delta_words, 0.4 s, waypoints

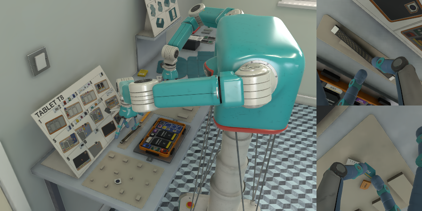R 51 783 1278, -1 100 0, 95 1 -31, 14, tips 0 -13 122, 82 0 118, 0 14 122, -82 0 118. L -137 791 973, 1 100 0, -84 1 54, 15, tips 0 14 123, 96 0 109, 0 -14 123, -95 0 110. Base. Camera 837, -1 57 82, 100 1 0

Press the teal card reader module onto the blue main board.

R right 12 up 8 near 96 ccw 28 close 14t500506497i494500503m500490495r506500503 L left 2 down 4 near 1 tipaway 0t500500500i500500500m500500500r498500498
